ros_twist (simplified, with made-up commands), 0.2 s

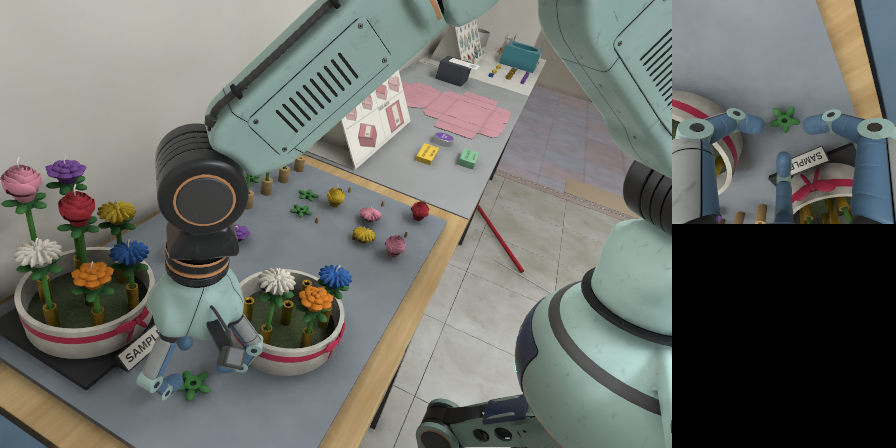R 412 348 45, 0 0 -100, 88 48 0, 47, tips 0 -32 133, 27 15 132, -27 16 132. Base. Camera 186 638 512, 26 -79 -55, -89 -42 18

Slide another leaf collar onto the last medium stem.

twist: {linear: {x: 0.003, y: 0.000, z: -0.079}, angular: {x: 0.00, y: 0.00, z: 0.00}}
gripper: {position: 0.047}
thumb: {thumb_x: 0.000, thumb_y: 0.000, thumb_z: 0.000}
index: {index_x: 0.000, index_y: 0.000, index_z: 0.000}
middle: {middle_x: 0.000, middle_y: 0.000, middle_z: 0.000}
cmd_vel: {linear: {x: 0.000, y: 0.000}, angular: {z: 0.00}}
